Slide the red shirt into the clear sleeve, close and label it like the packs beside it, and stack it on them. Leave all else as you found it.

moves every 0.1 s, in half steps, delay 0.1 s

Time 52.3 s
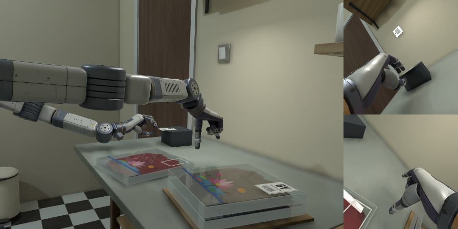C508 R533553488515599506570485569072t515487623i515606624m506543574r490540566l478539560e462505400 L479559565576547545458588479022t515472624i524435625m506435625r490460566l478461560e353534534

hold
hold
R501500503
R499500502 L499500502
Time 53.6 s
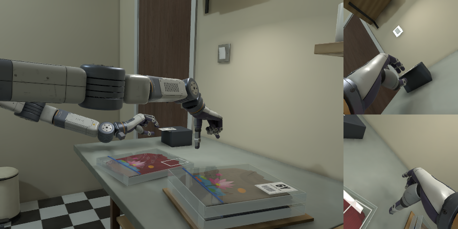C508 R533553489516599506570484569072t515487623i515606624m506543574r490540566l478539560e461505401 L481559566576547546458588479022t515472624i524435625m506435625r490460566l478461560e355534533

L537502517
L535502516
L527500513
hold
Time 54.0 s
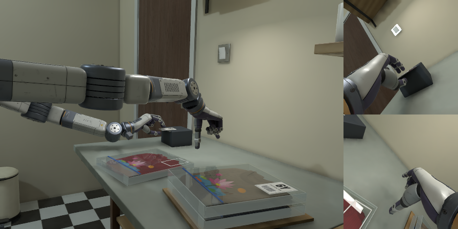C508 R533553489516599506570484569072t515487623i515606624m506543574r490540566l478539560e461505401 L489559569576547546458588479022t515472624i524435625m506435625r490460566l478461560e363534530

hold
R500500500
Lt500495500i500505500m500505500
hold
Lt500496500i500505500m500505500
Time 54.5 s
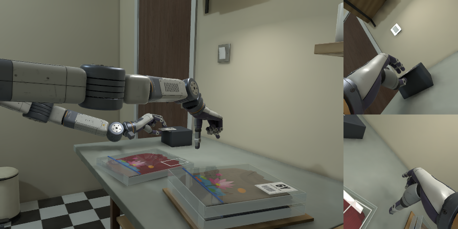C508 R533553489516599506570484569072t515487623i515606624m506543574r490540566l478539560e461505401 L489559570576547546458588479017t515469624i524437626m506437625r490460566l478461560e365534529

Lt500496500i500505500m500505500
Lt500496500i500505500m500505500
Lt500496500i500506500m500505500
Lt500496500i500506500m500505500
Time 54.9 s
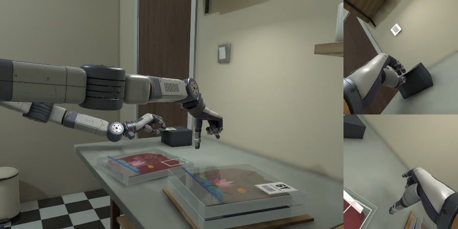C508 R533553489516599506570484569072t515487623i515606624m506543574r490540566l478539560e461505401 L489559570576547546458588479006t515464624i524443626m506443626r490460566l478461560e365534529

Lt500496500i500505500m500505500
Li500501499
L502502501t500495498i499504498m500502498
Lt501490496i498507497m500504496r500500497l501499498
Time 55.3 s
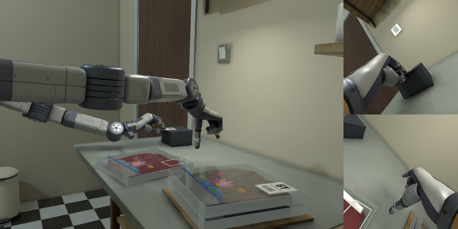C508 R533553489516599506570484569072t515487623i515606624m506543574r490540566l478539560e461505401 L489558570576547546458588479000t515462625i524446626m506447626r490460566l478461560e365534529

Lt501487495i498509497m500507496
L492502497r500500497l501500497
L479502489r500500497l501500497
L466500483
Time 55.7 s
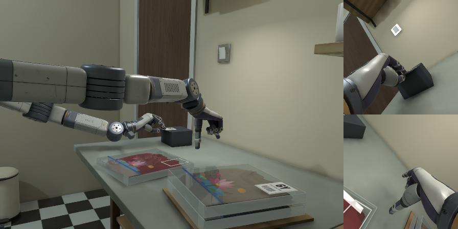C508 R533554489516599506570484569072t515487623i515606624m506543574r490540566l478539560e461505401 L489558570576546546458588479000t515460624i525447626m507447625r490460563l479461557e365534529

L455498478t501490496i497509496m499507496r500500497l500500498e450496522
L455490481l500500498
L460486481t503496499i498506498m499506497r500499497l500500498
L462478473i498505498m499505497l500499498
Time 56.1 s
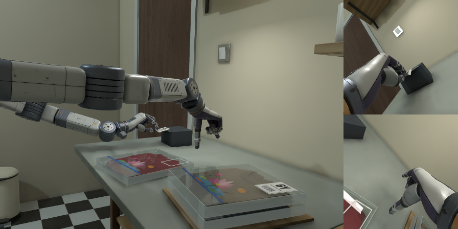C508 R533553489516599506570484569072t515487623i515606624m506543574r490540566l478539560e461505401 L481557566576547546458588479000t514458623i524448625m507447625r490460559l479461554e357534533

L463466464r500499498l500499498
L477466444500498500500t503494498m499504498
L503480421500496500500r500499499l500499499e506500499
L528494401500494500500e536512485
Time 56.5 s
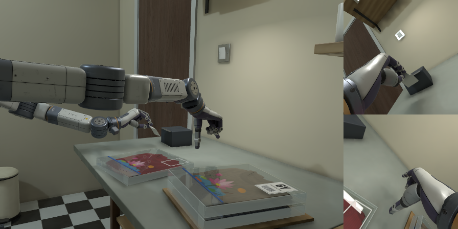C508 R533553489516599506570484569072t515487623i515606624m506543574r490540566l478539560e461505401 L475552557575547547458588479000t514459623i523448625m506448625r490459557l478460552e348532536

L541498393500494500500e551520476
L540500395500492500500t504494498r499499499e557526470
L538500394500492500500e562528464
L538500394500492500500e565528459
